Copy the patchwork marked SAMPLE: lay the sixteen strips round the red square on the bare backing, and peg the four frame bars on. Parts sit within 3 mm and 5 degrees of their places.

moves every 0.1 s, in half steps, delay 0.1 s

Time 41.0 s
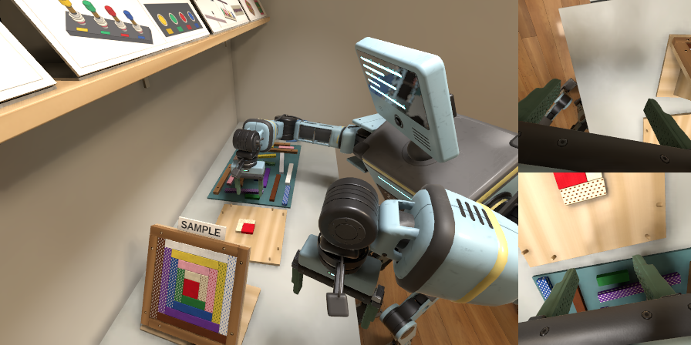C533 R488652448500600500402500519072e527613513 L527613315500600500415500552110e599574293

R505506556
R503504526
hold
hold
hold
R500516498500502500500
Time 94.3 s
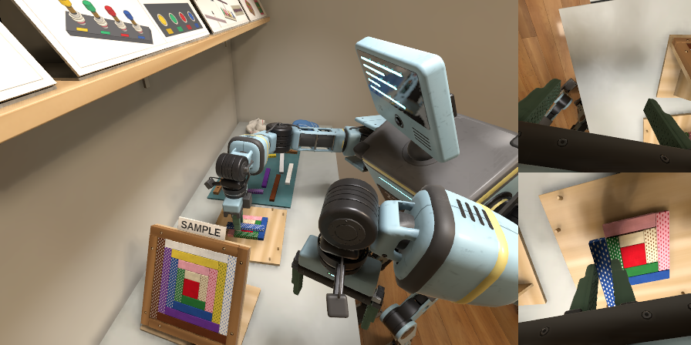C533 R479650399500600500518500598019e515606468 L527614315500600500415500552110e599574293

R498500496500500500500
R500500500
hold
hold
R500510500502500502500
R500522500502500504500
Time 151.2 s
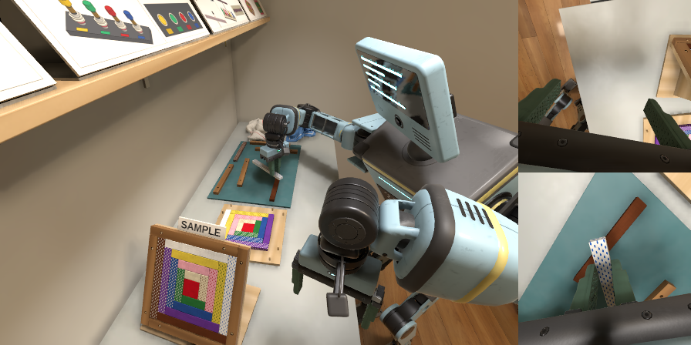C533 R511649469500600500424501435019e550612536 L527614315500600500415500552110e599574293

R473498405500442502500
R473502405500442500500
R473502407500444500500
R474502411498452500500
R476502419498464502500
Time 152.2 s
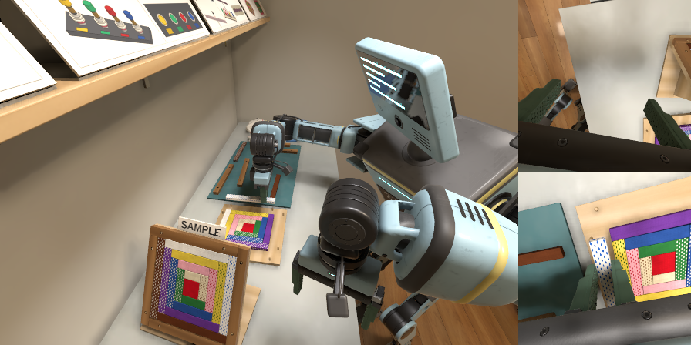C533 R500650432500600500482500402019e523612504 L527614315500600500415500552110e599574293

hold
R500510500
R498522500500500498500
R498530500
R498532498498500498500
R500532498498500498500
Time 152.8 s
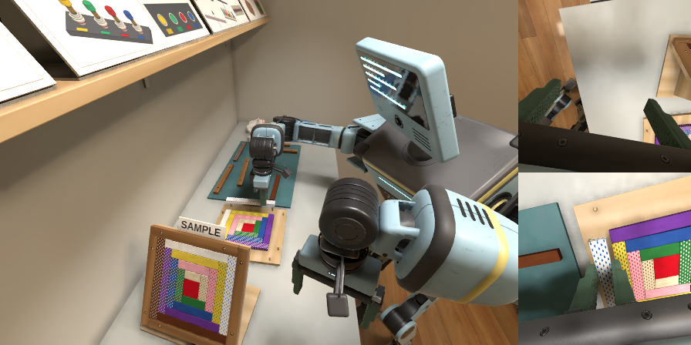C533 R500654432501600500482500402019e523613504 L527614315500600500415500552110e599574293

R500530500500500498500
R498524500
R498520500
R500512498
R500506496
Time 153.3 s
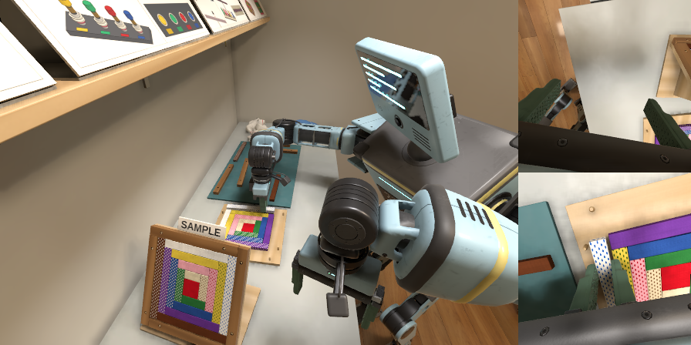C533 R500662431503600499482500402019e523617504 L527614315500600500415500552110e599574293

hold
R500502496
hold
hold
hold
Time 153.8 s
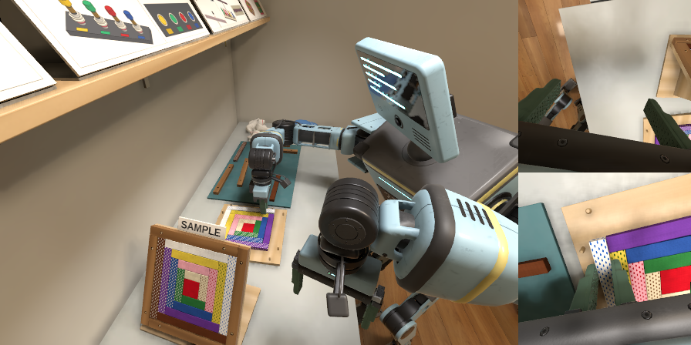C533 R500662430503600499482500402019e523617504 L527614315500600500415500552110e599574293

R500500500500500500510
R500500500500500500507
hold
hold
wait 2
R500482500
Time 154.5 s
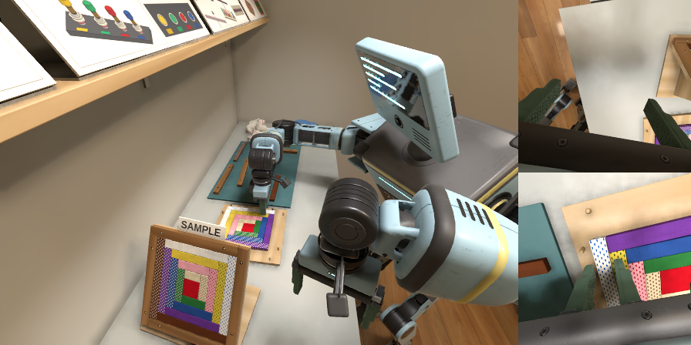C533 R500662430503600499482500402026e523617504 L527614315500600500415500552110e599574293

R500464502
R502448504500508500500
R504444510500520500505
R507458518500534500500
R509478528502546500500
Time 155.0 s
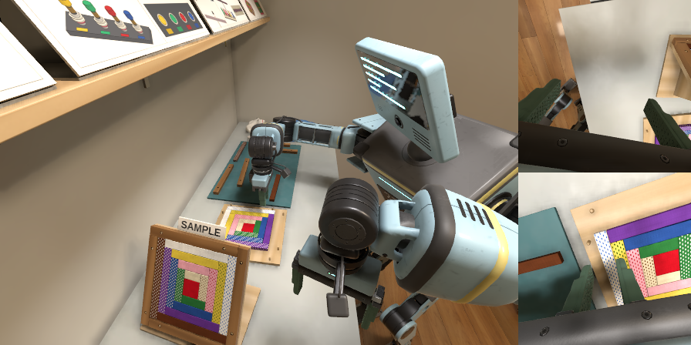C533 R500651432502600499472500404031e523613504 L527614315500600500415500552110e599574293

R510490533502554500500e516490531
R510496533502556500500e517490529
R512500533502556500500
R512502535502554500500
R510500535500554500500
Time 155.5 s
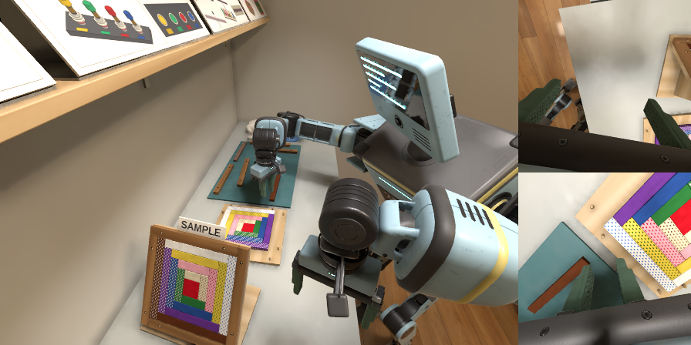C533 R504649441502600500429501430031e527611511 L527614315500600500415500552110e599574293

R510500535500556500500
R512502535502556502500
R512502535502554502500
R512504535500554500500
R512508533500556500500
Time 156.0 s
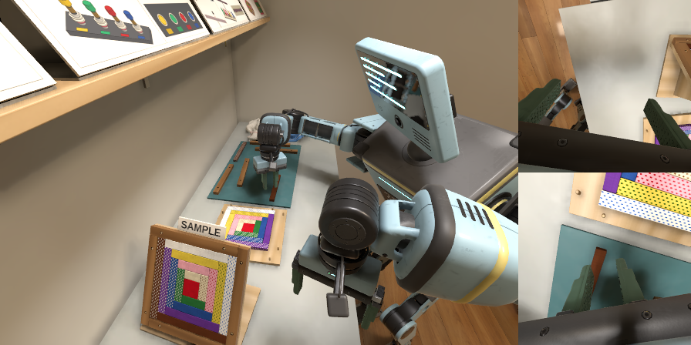C533 R507649450500600500403500474031e533612520 L527614315500600500415500552110e599574293

R510512533500554500500
R509512528500550500500e523496523
R507510522502540500500
R505506514502526502500
R502502506500512500500
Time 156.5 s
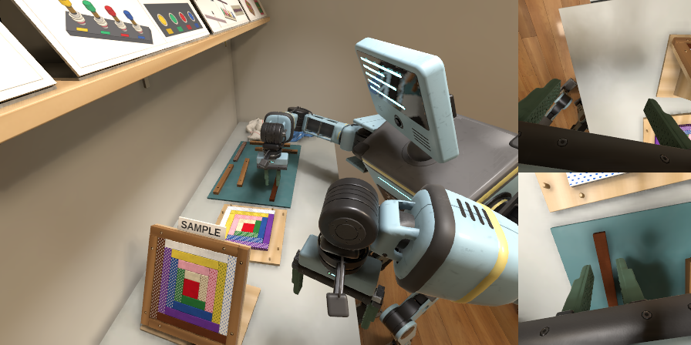C533 R509652458500600500402500518031e539612527 L527614315500600500415500552110e599574293

R500500502500504500500
hold
R500500500500500500500
R500502500
R500514500
R502528500
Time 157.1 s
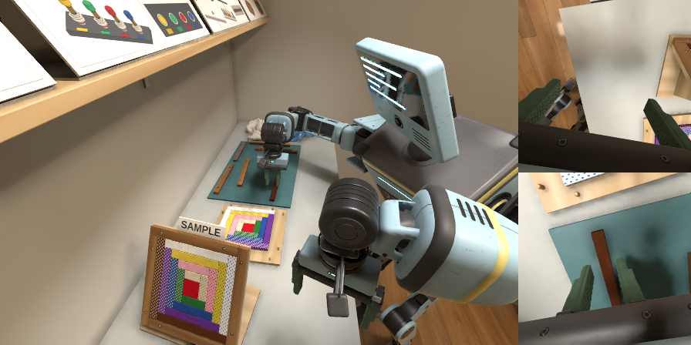C533 R509652458500600500402500522031e540612528 L527614315500600500415500552110e599574293

R502536500
R502538498
R500534498
R500526500
R500518500
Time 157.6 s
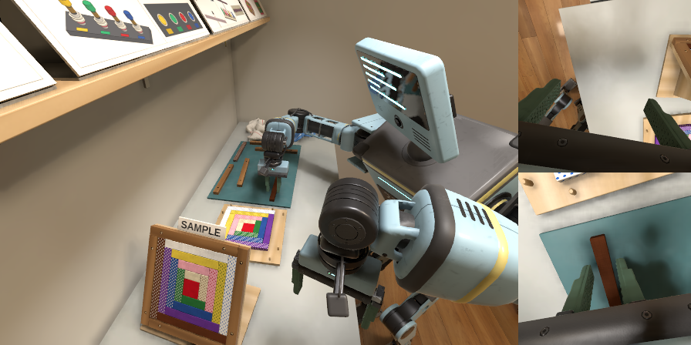C533 R510662458500600500402500522031e541615528 L527614315500600500415500552110e599574293

R500512500
R500508500
R500506500
hold
hold
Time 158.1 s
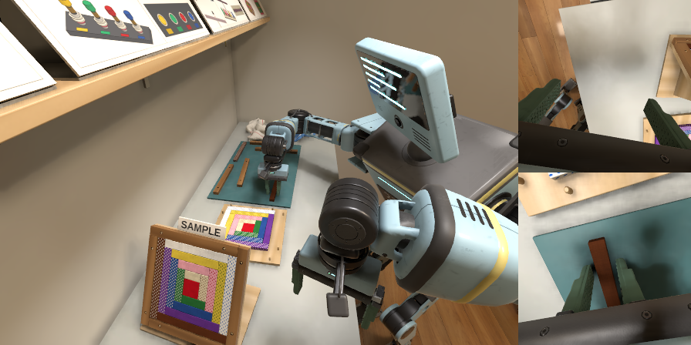C533 R510665458500600500402500522031e541615529 L527614315500600500415500552110e599574293

hold
R500500500500500500484
hold
hold
hold
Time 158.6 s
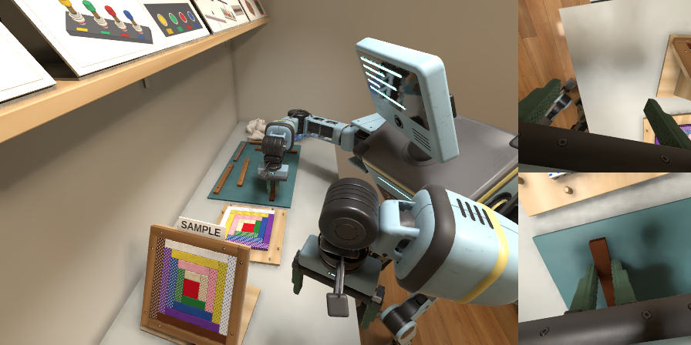C533 R510665458500600500402500522019e541616529 L527614315500600500415500552110e599574293

hold
R500500500500500500494
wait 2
R500480500
R500458498
R500440490
R499432478
R498448452500498500500e462476458
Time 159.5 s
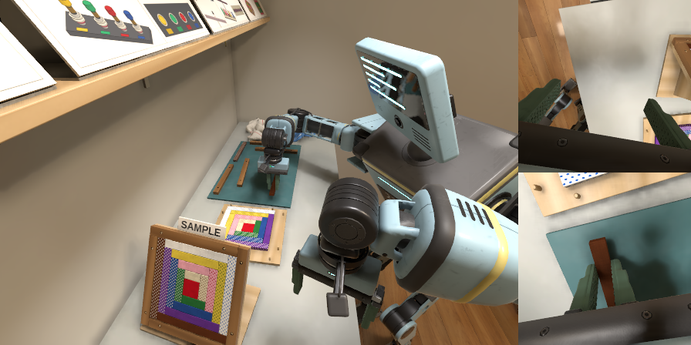C533 R509653456500600500402500522019e538613526 L527613315500600500415500552110e599574293

R496472424
R495490404
R495498394500498500500
R495500390
R495500390
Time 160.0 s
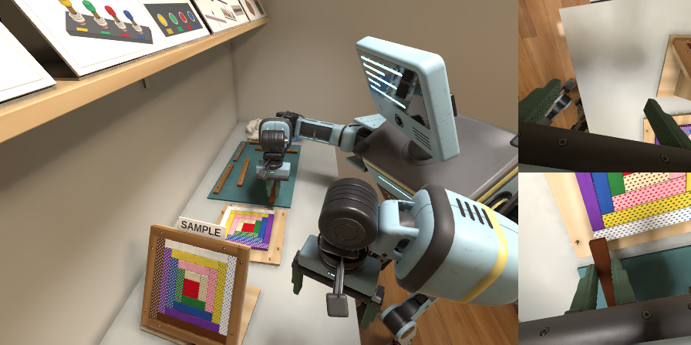C533 R508649430500600500402500520019e523610504 L527614315500600500415500552110e599574293

R495500390498498500500e461490400
R493502392
R495502398500498500500
R497502406
R497502430
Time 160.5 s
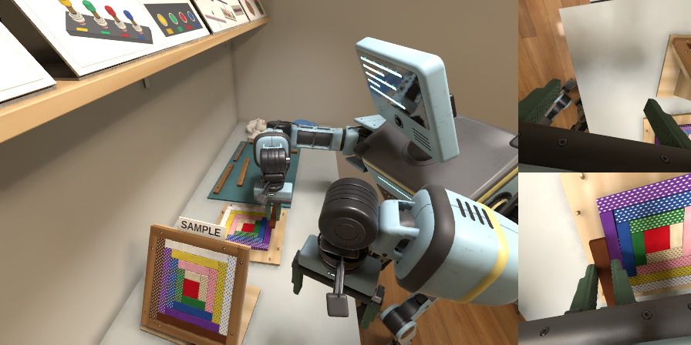C533 R507650404501600501402501519019e516609482 L527614315500600500415500552110e599574293

R496502456
R497500480
R500500494498498500500
hold
hold
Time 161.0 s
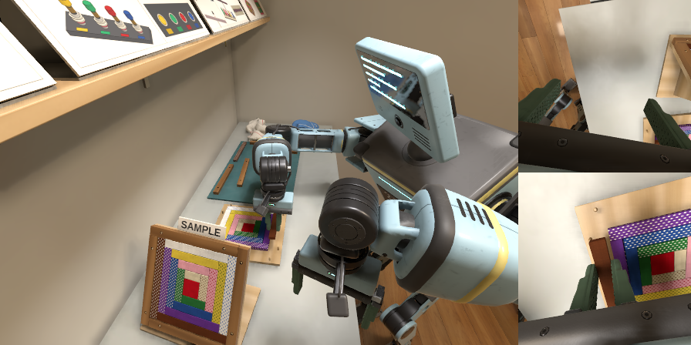C533 R507650396500600500402500518019e514609471 L527614315500600500415500552110e599574293

R500510500
R500522500498502502500
R500530502496502502500
R500532502496500502500
R500532500
